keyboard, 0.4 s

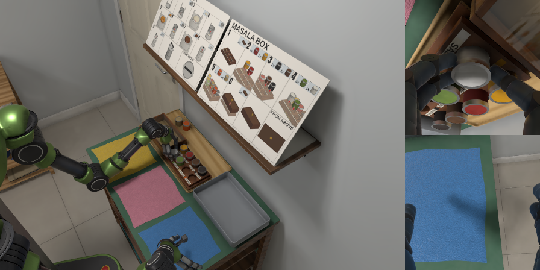R -65 1209 536, 48 82 31, 55 0 -84, 126, tips 0 -75 146, 12 74 147, -12 74 147. L -152 1287 1106, 26 96 -10, 37 0 93, 34, tips 0 26 145, 12 -25 146, -12 -25 146. Base. Camera 1343, 0 72 69, 100 0 0

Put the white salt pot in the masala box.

L> z3 thumb 0 13 3 index 0 -12 2 middle 0 -13 3
